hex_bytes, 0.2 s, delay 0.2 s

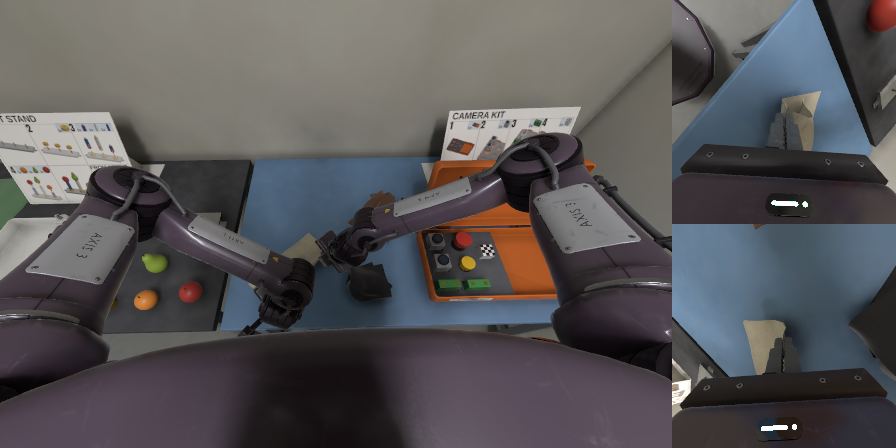R -32 686 312, -31 88 34, 60 47 -65, 2. L -178 686 179, -32 89 34, -60 -47 65, 2. Base. Head -3 58. Camera 724, 0 85 52, 100 0 0

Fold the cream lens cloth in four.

8098897CE80F7FF800FFF7F777B7CD7E47FE803FFF800800800800800
